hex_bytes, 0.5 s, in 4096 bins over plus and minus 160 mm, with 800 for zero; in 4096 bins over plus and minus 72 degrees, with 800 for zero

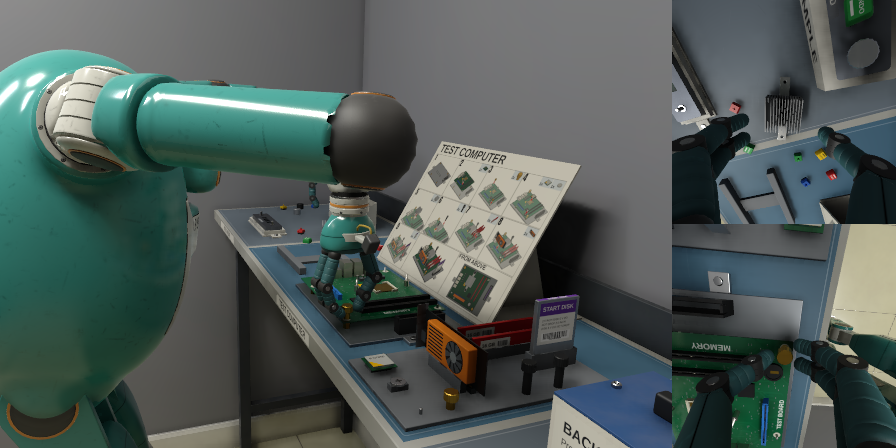R 24 328 840, 1 100 -1, -88 0 -47, 21, tips 0 -20 146, 12 18 147, -12 18 146. L 0 284 1455, -1 100 1, 100 1 2, 75, tips 0 47 145, 12 -46 146, -12 -46 147. Base. Camera 1223, 0 23 97, 100 -2 0

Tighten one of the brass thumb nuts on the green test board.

7F18098018048011ACD50800800800800800800800800800800800800800800800660800800800800800800800800800800800800
